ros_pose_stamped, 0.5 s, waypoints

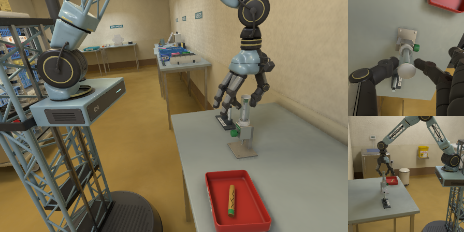R 701 1 199, 0 0 -100, -94 -34 0, 30, tips 0 -27 175, 30 94 177, 0 26 177, -30 95 176. Camera 564 -643 462, -16 89 -43, 99 14 -8
pose: {position: {x: 0.7008, y: 0.0009, z: 0.1994}, orientation: {x: 0.819, y: -0.573, z: -0.002, w: 0.001}}
gripper: {position: 0.0297}
thumb: {thumb_x: 0.0000, thumb_y: -0.0266, thumb_z: 0.1754}
index: {index_x: 0.0303, index_y: 0.0944, index_z: 0.1767}
middle: {middle_x: 0.0000, middle_y: 0.0264, middle_z: 0.1775}
ring: {ring_x: -0.0303, ring_y: 0.0946, ring_z: 0.1764}

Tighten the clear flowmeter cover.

pose: {position: {x: 0.7006, y: 0.0006, z: 0.2536}, orientation: {x: 0.820, y: -0.573, z: -0.002, w: 0.001}}
gripper: {position: 0.0616}
thumb: {thumb_x: 0.0000, thumb_y: -0.0446, thumb_z: 0.1755}
index: {index_x: 0.0303, index_y: 0.1169, index_z: 0.1630}
middle: {middle_x: 0.0000, middle_y: 0.0427, middle_z: 0.1782}
ring: {ring_x: -0.0303, ring_y: 0.1179, ring_z: 0.1629}
